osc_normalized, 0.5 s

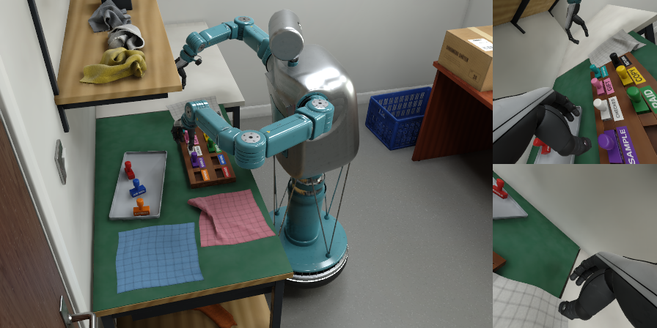R 511 -388 938, 0 0 -100, 100 -9 0, 44, tips 15 17 125, 22 76 125, 4 77 125. L 528 24 915, 1 0 -100, -49 87 -1, 44, tips 15 -17 125, 22 -77 125, 4 -77 125. Base. Camera 660 1445 1901, -20 -77 -61, -97 25 1

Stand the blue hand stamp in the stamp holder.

[0.000, 0.000, 0.000, 0.000, 0.000, 0.000, 0.09, 0.000, 0.000, 0.000, 0.000, 0.000, 0.000, 0.000, 0.000, 0.000, 0.509, 0.303, -0.008, -0.005, -0.017, 0.061, 0.08, 0.000, 0.000, 0.000, 0.000, 0.000, 0.000, 0.000, 0.000, 0.000, 0.000, 0.000, 0.000]
